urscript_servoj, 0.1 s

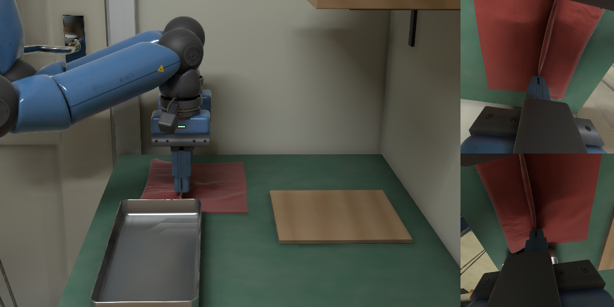R joints -42 25 78 0 -104 -55, 458 119 34, 0 0 -100, 99 11 0, 2. L joints 6 4 109 -2 -112 -91, 445 263 35, 0 3 -100, -99 -10 0, 2. Torso joints 668. Base. Camera 631 -981 464, -8 94 -32, 100 8 0
servoj([-0.7247, 0.4404, 1.3642, 0.0010, -1.8080, -0.9548]) # right
rq_move(250) # right
servoj([0.1108, 0.0626, 1.8977, -0.0339, -1.9601, -1.5909]) # left
rq_move(250) # left
set_torso([0.668])
set_base([0.000, 0.000, 0.0000])

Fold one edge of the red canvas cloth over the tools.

servoj([-0.7251, 0.4400, 1.3645, 0.0008, -1.8077, -0.9457]) # right
rq_move(174) # right
rq_move(174) # left
set_base([0.000, 0.000, 0.0001])
